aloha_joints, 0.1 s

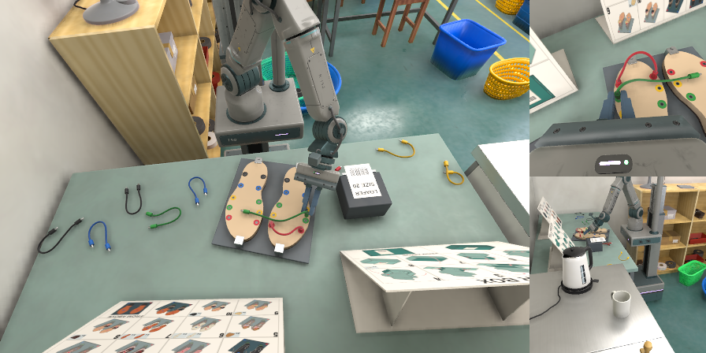R joints -35 27 -1 121 -87 40 136, 563 160 873, 67 -33 -66, -45 -89 -2, 10. Torso joints 424. Camera 884 64 1516, -57 -2 -82, 8 99 -8
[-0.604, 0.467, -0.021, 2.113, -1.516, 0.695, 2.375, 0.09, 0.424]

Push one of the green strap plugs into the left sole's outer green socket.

[-0.598, 0.480, -0.023, 2.109, -1.521, 0.686, 2.378, 0.00, 0.424]
